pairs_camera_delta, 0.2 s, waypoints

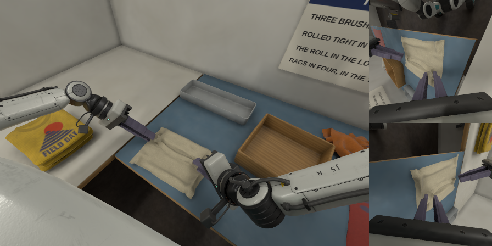R 48 135 526, -31 0 95, -47 -87 -15, 18. L -128 50 603, 70 52 48, -68 29 68, 18. Base. Head 25 48. Camera 523, 0 -67 -74

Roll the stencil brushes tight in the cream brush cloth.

R: position x=+7 y=-1 z=-14 rotation rx=-0.5 ry=+0.0 rz=+0.7 grip=+5 | L: position x=-6 y=-9 z=-7 rotation rx=+0.0 ry=-0.4 rz=+0.3 grip=+5 | base forward=+0 left=+0 turn_left=+0.0 | head pan=+0.1 tilt=+0.0
